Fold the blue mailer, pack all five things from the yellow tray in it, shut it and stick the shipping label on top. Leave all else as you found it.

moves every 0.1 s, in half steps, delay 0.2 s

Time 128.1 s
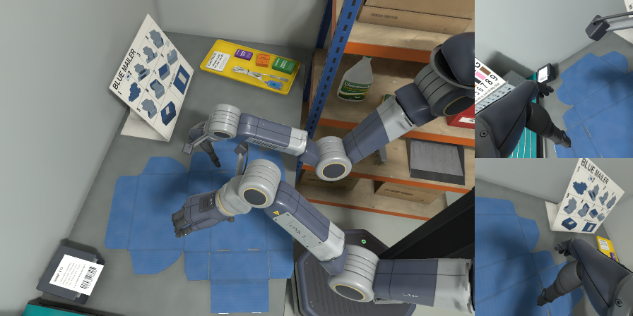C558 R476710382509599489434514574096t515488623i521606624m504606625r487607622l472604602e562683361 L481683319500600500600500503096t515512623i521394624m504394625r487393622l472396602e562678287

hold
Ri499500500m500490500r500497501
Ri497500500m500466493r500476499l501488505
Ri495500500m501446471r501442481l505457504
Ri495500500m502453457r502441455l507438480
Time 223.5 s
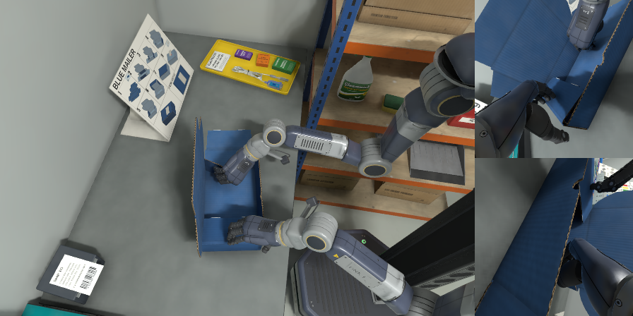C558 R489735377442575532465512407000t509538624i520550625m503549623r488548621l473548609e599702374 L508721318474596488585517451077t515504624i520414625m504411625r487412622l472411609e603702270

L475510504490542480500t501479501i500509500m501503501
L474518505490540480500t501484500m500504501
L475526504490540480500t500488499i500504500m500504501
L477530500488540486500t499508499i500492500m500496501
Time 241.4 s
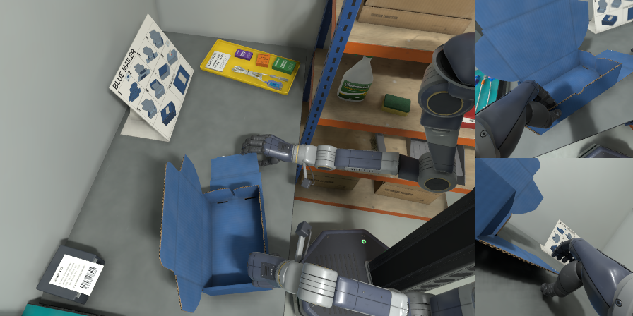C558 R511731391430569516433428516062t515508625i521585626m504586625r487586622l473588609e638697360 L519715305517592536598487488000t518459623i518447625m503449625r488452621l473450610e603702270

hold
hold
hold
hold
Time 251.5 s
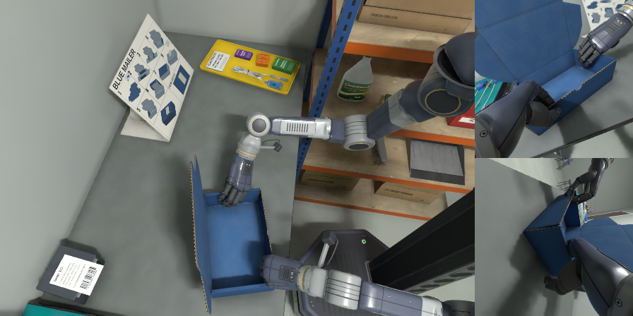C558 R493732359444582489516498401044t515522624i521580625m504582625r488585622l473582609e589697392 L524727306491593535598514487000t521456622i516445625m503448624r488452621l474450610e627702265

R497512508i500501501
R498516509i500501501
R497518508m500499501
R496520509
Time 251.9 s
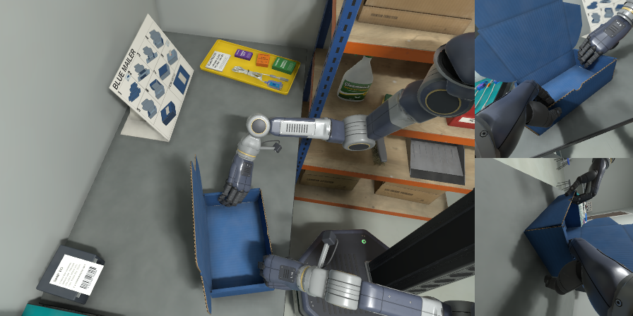C558 R493733359444582489516497401039t516524624i521578625m504578625r488579622l473580609e589697392 L524727306491593535598514487000t521456622i516445625m503448624r488452621l475450610e627702265

R494524511
R493528512i500498500
R493532512
R492536514i500497499m500499499
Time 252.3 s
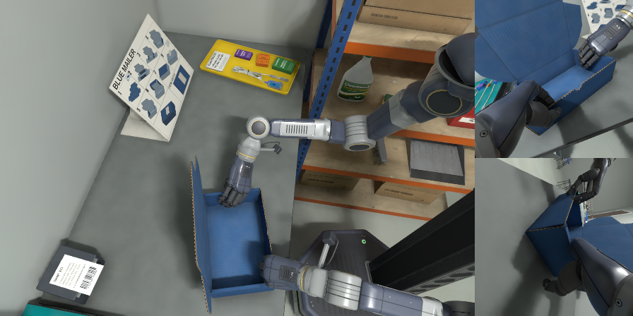C558 R493734359444582490515497401047t515517624i521579626m504578626r488578622l473580609e589697392 L524727306491593535598514487000t521455622i516445625m503448624r488452621l475450610e627702265

Rm500500499
hold
hold
R494522505 L502524497
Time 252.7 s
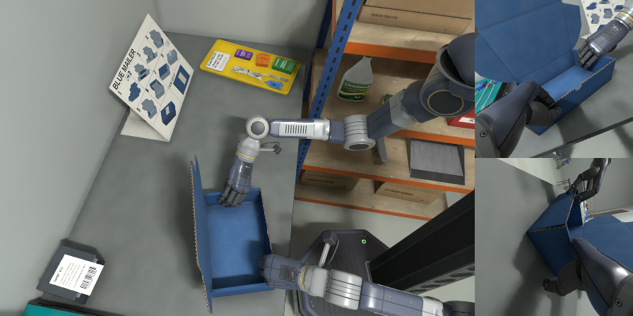C558 R493735359445583490514497401046t515517624i521577625m504577625r488578622l473580609e588696392 L525727306491593536598514487000t521455622i516444625m503448625r488451621l475450610e627702265

R497510498 L504514498
R499500492 L504504498
R501492488i500499501 L504498498
R503492490 L504496498
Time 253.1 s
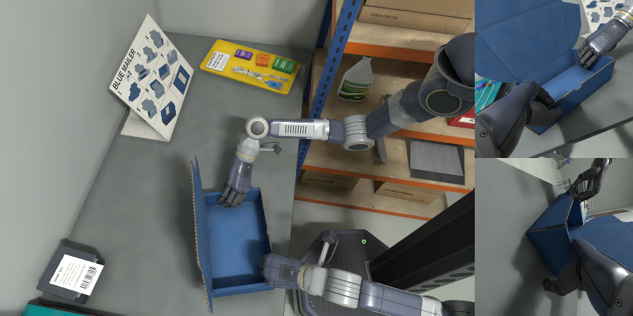C558 R493735359446583490515498401045t515517624i521576625m504577625r488578622l473580609e589697392 L525727306492593535598513487000t521455622i516444625m503447625r488451621l474450610e627702265

R505494494i500501500
hold
hold
hold
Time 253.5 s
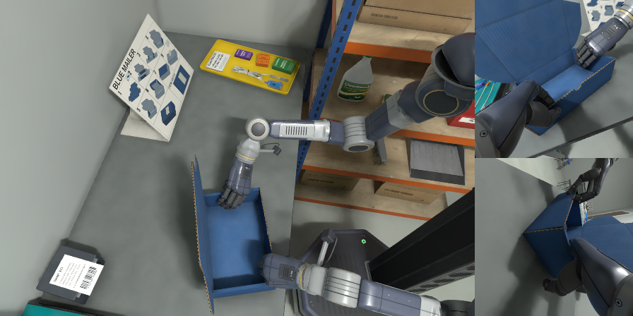C558 R493734357444582489515498401045t515517624i521576626m504577625r488578622l473580609e589697391 L525726306494594535599511488000t521455622i516444625m503448625r488451621l474450610e627702265

hold
R503500500 L501502498
R504498498 L501502498
Li503519492r500503499l500500499
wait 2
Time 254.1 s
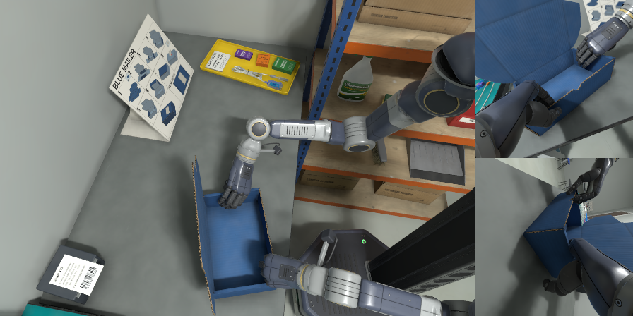C558 R493733357444582489515498401046t515517624i521577625m504577625r488578622l473580609e590697391 L525726306494594535599511488000t521455622i516444625m503448625r488451621l474450610e627702265

Li495522490m501507496l497499501
B503499499
B510496497
Lt499471484i500520491m501508496l499500500 B521492494
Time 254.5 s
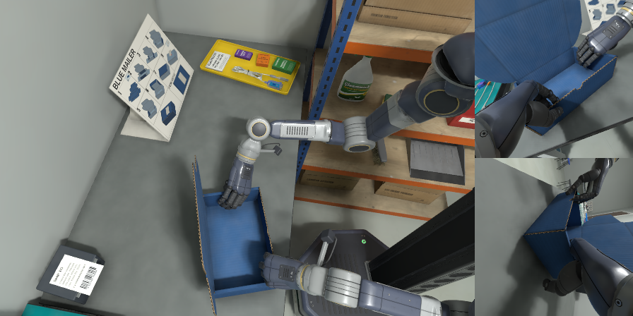C558 R493733357444582489515498401046t515517624i521577625m504577625r488578622l473580609e590697391 L525727306494594534599511488000t524456623i526444626m504450624r488453621l477451608e627702265

Ll498500500 B533488491
B542485488
Li497522489m501506497r500502499l499500500 B548483486
B552481485
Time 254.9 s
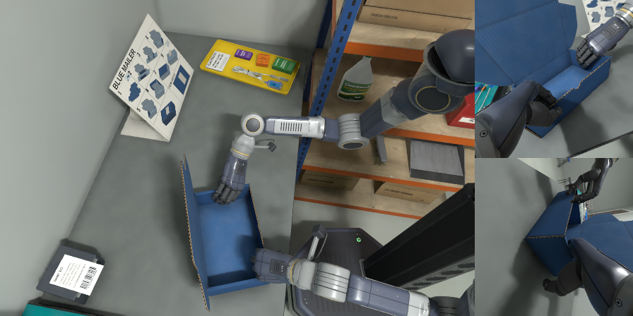C558 R488732361443582490514498401046t515517624i521577625m504578625r488578622l473580609e582697395 L520726309494593535598511487000t522456623i521444626m504449624r488454621l474450609e617702268

B553480484
Li499521490l500501500 B551480485
Rm500499500 B548482486
B542485488
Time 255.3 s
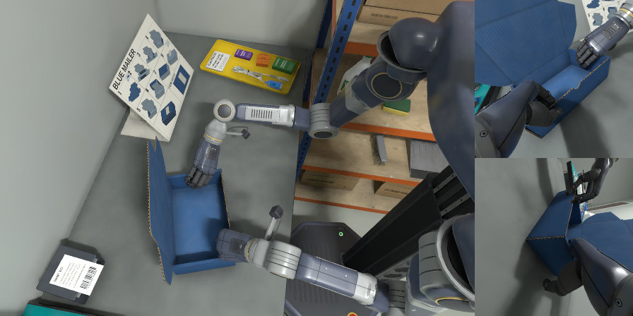C558 R467733375443582493510498401046t515517624i521577625m504578625r488578622l473580609e563697405 L496727322496594535598511483000t522456623i520444626m504449624r488455620l474450609e592702277

Rr500499500 Li498522490l501500500 B534488490
B524491493
B513495496
Rr500498499 Li500521490l497500500
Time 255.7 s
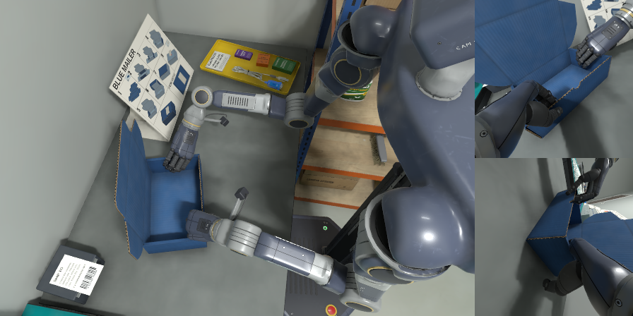C558 R448734390443582495506498400046t515517624i521577625m504578625r488579622l473580609e548697414 L474727336498594535597510478000t523456623i521444626m504449624r488455620l475451609e572702285

Rm500498500
hold
Lt498472484r501502499l501500500
hold
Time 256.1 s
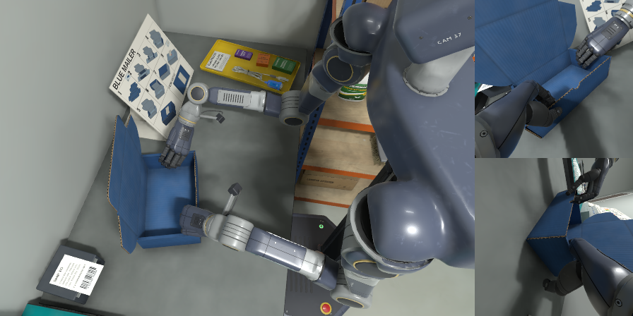C558 R446733392443582495505498400046t515517624i521577625m504578625r488578621l473580609e546698415 L472726338498594535597511477000t522455623i519444626m504449625r488454620l473450609e569702286

Rr500499500
Ll498500500
hold
Lr500501499l499500500
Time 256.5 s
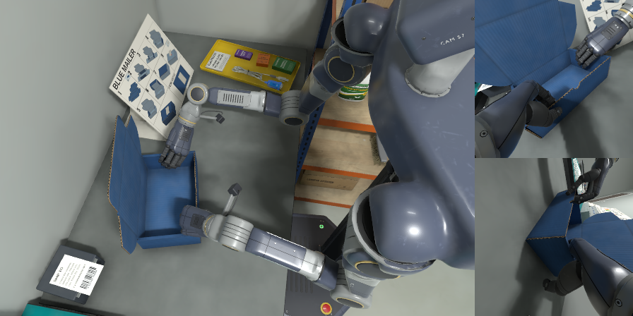C558 R445733392443582495505498400046t515517624i521577625m504577625r488578621l473580609e545697415 L472727338498594535597511477000t522456623i519444626m504449624r488454620l474450609e568702286

Rr500499501 Ll501500500
R508498503 L501498498500500500500
R516498509500504500500
R520500513500508500500m500499499 Ll498500500
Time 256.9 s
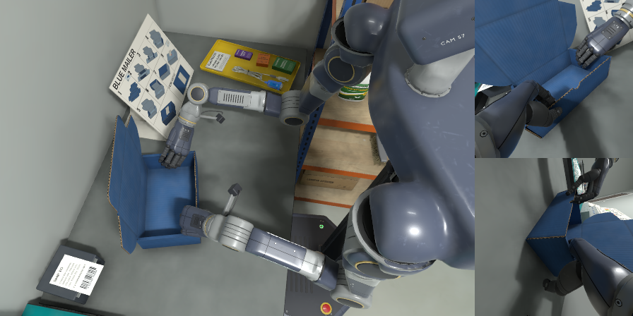C558 R446733392443582495505498400046t515517624i521577625m504577626r488578622l473580609e545697415 L472727338498594535597511477000t522456623i519444626m504449625r488454620l474450609e568702286

R520500513500510500500 L503500500l499500500
R520498513500512500500r500498499
R522498517502510501500
R518500516
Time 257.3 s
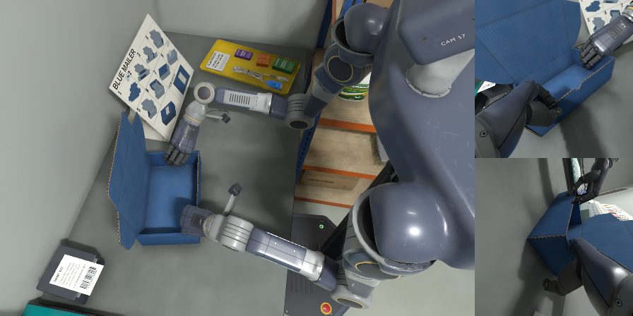C558 R450733395443582499499498400047t515517624i521578625m504579625r487579622l473580609e550699413 L472727338498594535597511476000t522456623i519444626m504449625r488453620l474450609e568702286

R508500509500502500500m500497499
Rm500496499
R501498506r500496499
Ri500497501m500496500
R500504503 Lt499484493i500510496m500504498r501502499l499500500
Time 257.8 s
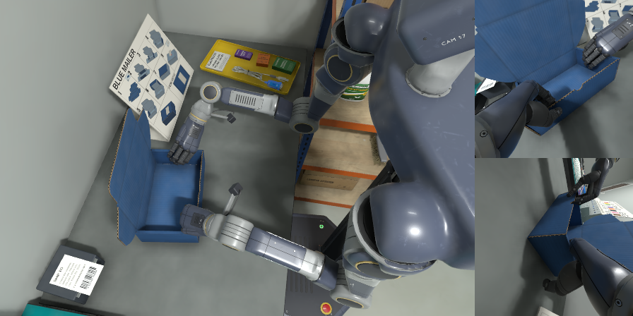C558 R452733396443582501496498400047t515517624i521579625m504579625r487579622l473580609e553700411 L472727338498594535596511476000t522456623i520445626m504448625r488452621l475449609e568702286

R500516500i500497500m500495500r500496500 L501498496t500501500i500501500m500501500r500501500l499500500
R501520498 Lt500501500i500499500m500499500r500499500l500499500
L501498498t499502500i500497500m500497500r500497500l500498500
L502474501t499503499i500497499m500496499r500495500l500498500
L499432502t497509500i500493499m500491499r500491500l498489500
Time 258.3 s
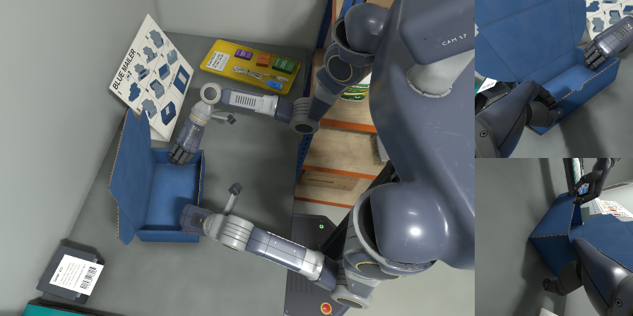C558 R452734396443582500496497400045t515517624i521577626m504577625r487577621l473580609e554700410 L472726338498594535597511476000t523458623i520443626m504447626r488451621l476449609e568702286

L489406502496496502500t496511501i501493500m500490500r500487500l497484500
L474402501490492507500t495509501r500489500l498489500
Rm501498499r501498500 L464404501484488511500t496505501l498494500
Ri501499499 L457406501482486511500r500497501
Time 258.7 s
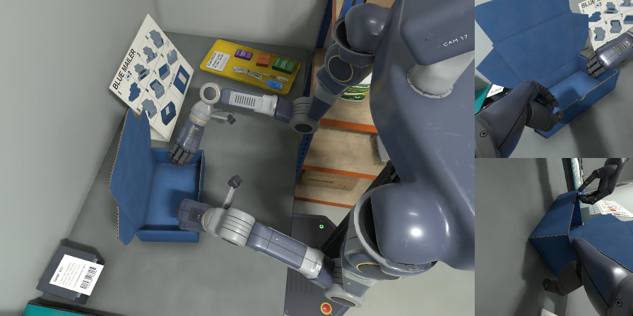C558 R453735396443582500496497400045t515517624i521576626m504576626r487577621l473580609e553700411 L471714338497594534597511478014t520466623i520437625m504438625r488441621l475438609e563703288

Ri501500499r501499500 L456406499482486511500t498501500
L456408499482486511500l499500500
Rm500499499 L456408499482486511500
L454408501482486511500
